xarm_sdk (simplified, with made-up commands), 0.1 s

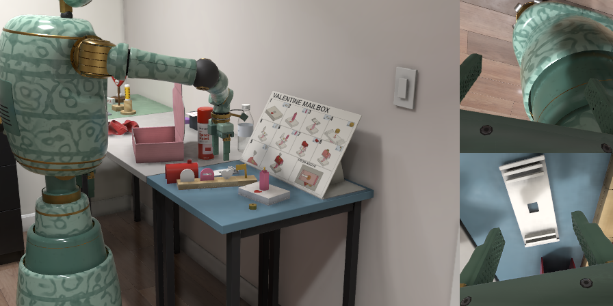R 530 -160 854, 0 0 -100, -11 -99 0, 73. L 140 158 703, 0 0 -100, 0 -100 0, 110. Base. Camera -628 -1951 1484, 53 80 -28, 83 -55 0
right.set_servo_cartesian([529.8, -159.8, 854.3, 179.8, 0.1, -6.4])
right.set_gripper_position(561)
left.set_servo_cartesian([139.9, 158.1, 703.4, 180.0, 0.2, 0.0])
left.set_gripper_position(850)
base.move(0.0, 0.0, 0.0)

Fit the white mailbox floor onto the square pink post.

right.set_servo_cartesian([530.0, -156.3, 837.8, 179.9, -0.1, -6.3])
left.set_servo_cartesian([139.8, 157.9, 703.4, 180.0, 0.2, 0.0])
base.move(0.1, 0.1, 0.0)
